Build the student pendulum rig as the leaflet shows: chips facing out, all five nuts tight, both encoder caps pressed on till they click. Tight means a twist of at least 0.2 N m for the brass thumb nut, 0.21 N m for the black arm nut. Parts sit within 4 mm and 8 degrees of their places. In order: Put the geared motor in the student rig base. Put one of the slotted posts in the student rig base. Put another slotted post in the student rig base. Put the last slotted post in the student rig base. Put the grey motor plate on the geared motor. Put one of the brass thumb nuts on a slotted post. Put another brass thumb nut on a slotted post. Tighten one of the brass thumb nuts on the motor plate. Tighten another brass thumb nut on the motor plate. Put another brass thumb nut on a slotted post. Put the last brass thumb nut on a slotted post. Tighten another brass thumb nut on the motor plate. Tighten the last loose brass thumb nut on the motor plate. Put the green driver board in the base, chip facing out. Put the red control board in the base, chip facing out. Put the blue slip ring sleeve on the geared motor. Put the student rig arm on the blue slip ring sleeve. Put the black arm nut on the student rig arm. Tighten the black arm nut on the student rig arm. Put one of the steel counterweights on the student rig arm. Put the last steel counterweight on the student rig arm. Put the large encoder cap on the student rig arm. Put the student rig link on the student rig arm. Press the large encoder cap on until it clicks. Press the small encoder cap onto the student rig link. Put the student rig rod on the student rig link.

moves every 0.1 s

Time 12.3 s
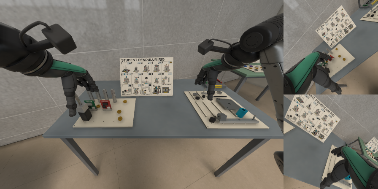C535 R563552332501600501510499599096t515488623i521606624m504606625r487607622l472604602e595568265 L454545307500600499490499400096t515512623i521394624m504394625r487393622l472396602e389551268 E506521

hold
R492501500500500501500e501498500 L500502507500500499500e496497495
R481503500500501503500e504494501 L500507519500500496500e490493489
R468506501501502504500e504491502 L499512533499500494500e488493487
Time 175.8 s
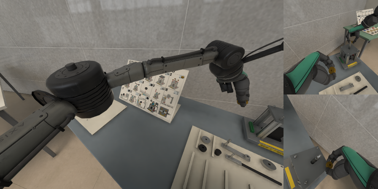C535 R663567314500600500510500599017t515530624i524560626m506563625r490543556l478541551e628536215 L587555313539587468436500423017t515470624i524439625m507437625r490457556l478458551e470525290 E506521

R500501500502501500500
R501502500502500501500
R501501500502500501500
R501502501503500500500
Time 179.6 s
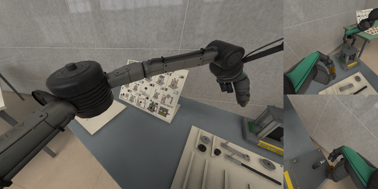C535 R659571316501600500510500599035t514521624i524571625m506571625r490540566l479539559e628536215 L587555313539587468436500423016t515469624i525439625m506437625r490457556l478458551e470525290 E506521

R517500475
R539500487
R535501506
R513501522m499495499e499503531
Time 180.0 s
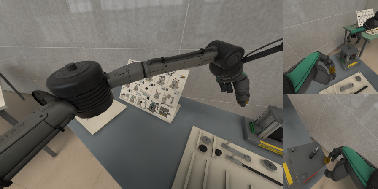C535 R668571312500600500511500599035t515523624i524574626m506572625r490540566l479539559e628536215 L587555313539587468436500423016t515469624i525439625m506437625r490457556l478458551e470525290 E506521

R483499524m500499500
R466497513
R469500491
R484499476
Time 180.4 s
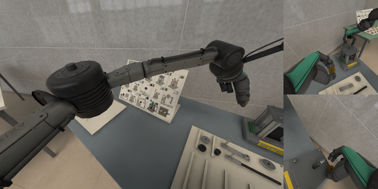C535 R659571316500600500510500599035t514521624i524571625m506571625r490540566l479539559e628536216 L587555313539587468436500423016t515469624i525439625m506437625r490457556l478458551e470525290 E506521

R516500475
R539499486
R535501506
R514501522m499495498
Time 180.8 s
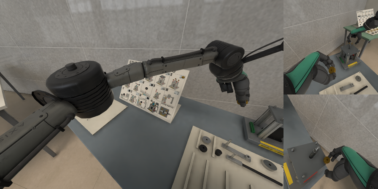C535 R668571311500600500511500599035t515523624i524574626m506572626r490540566l479539559e628536215 L587555313539587468436500423016t515469624i525439625m506437625r490457556l478458551e470525290 E506521

R484499524i499496499m500499499
R465499513i500499500
R468499491m500501501
R484499476
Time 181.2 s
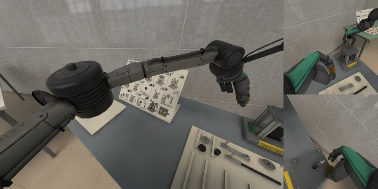C535 R659571317500600500510500599035t514521624i524571625m506571625r490540566l479539559e628536215 L587555313539587468436500423016t515469624i525439625m506437625r490457556l478458551e470525290 E506521

R517500474
R539500486
R535501507m499494498
R514501521m499494498 Li498508498
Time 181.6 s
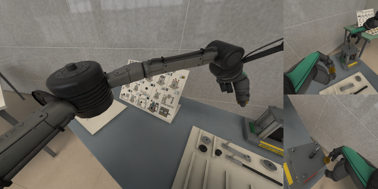C535 R668571312500600500511500599035t515523624i525574626m506572626r490540566l479539559e628536215 L587555313539587468436500423016t515469624i525439625m506437625r490457556l478458551e470525290 E506521

R486500516m500499499
R471499501
R477499494m500501501
hold
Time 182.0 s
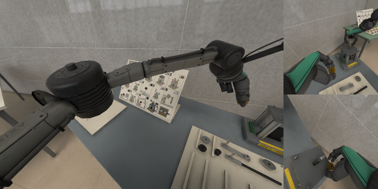C535 R661571315501600500511500599033t515523624i524571626m506571625r490540566l479539559e628536215 L587555313539587468436500423016t515470624i524439626m506437625r490457556l478458551e470525290 E506521

R499500500
hold
R499499499
R494499492
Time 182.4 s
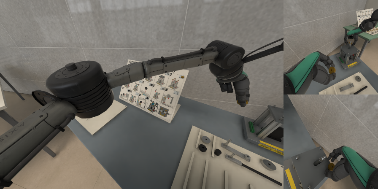C535 R660571315500600500511500599033t515523624i524571626m506571626r490540566l479539559e628536214 L587555313538587468436500423016t515470624i524439626m506437625r490457556l478458551e470525290 E506521

R493500485
R514500485
R537499491
R534500507m499492498
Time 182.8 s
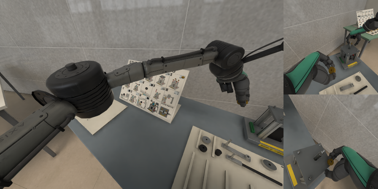C535 R665571311500600501510499599038t515523624i525576626m506575626r490540566l479539559e628536212 L587555313539587468436500423016t515470624i524439626m506437625r490457556l478458551e470525290 E506521

R513501522m500494498
R483501524m500499499
R465499513m500501500
R469498491
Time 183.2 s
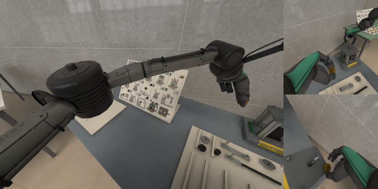C535 R662571317500600500511500599038t511518624i524571626m506571625r490540566l479539559e627537218 L587555313538587468436500423016t515470624i524439626m506437625r490457556l478458551e470525290 E506521

R485499476
R517500475
R538500487
R535501507m499493499
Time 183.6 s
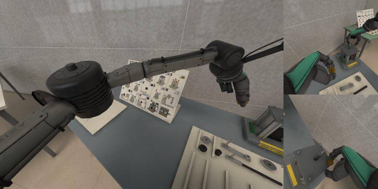C535 R665571311500600501510499599038t515523624i525576626m507575626r490540566l479539559e628536212 L587555313539587468436500423016t515470624i524439626m506437625r490457556l478458551e470525290 E506521

R514501522e499503531
R483500523m500499500
R465497513
R468500491
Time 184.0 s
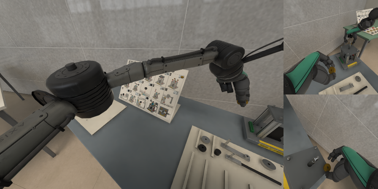C535 R662571317500600500511500599038t511518624i524571626m506571625r490540566l479539559e627536218 L587555313538587468436500423016t515470624i524439626m506437625r490457556l478458551e470525290 E506521

R484500476t505505500
R517500475t501502500
R539499487
R535500506
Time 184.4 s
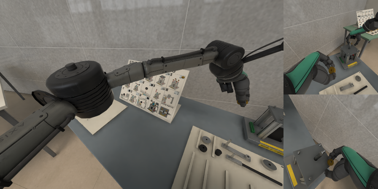C535 R665571311500600501510499599038t515523624i525576626m507575626r490540566l479539559e628536212 L587555313539587468436500423016t515470624i524439626m506437625r490457556l478458551e470525290 E506521

R514501522m499495499
R484500524m500499500
R465499513
R468499491
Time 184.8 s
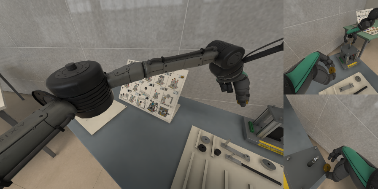C535 R662571318500600500511500599038t510518624i524571626m506571625r490540566l479539559e627537218 L587555313538587468436500423016t515470624i524439626m506437625r490457556l478458551e470525290 E506521

R484499476t506505500
R517500474t502502500
R539500486
R535501507t499500500
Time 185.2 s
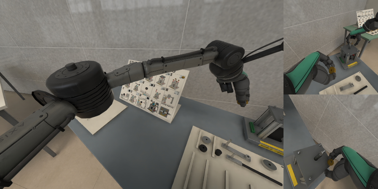C535 R665571311500600501510499599038t516523624i525576626m507576626r490540566l479539559e628536212 L587555313539587468436500423016t515470624i524439626m506437625r490457556l478458551e470525290 E506521

R514501522m499494498
R484499524m500499499
R466499512
R469499491m500501501 Lt502485495i498509497m501507497
